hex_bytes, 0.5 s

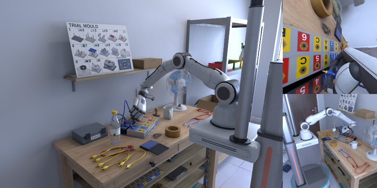R -73 582 1463, -61 79 -1, 23 17 -96, 0, tips 23 51 154, 26 78 156, 9 62 94, -14 58 83, -30 58 75. Base. Camera 641, 0 25 97, 100 0 0

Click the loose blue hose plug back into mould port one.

5E6A0F68A7216778E8FFF7FE8147EF8017F07F180181E7D88068167ED7F980A7E7800800800
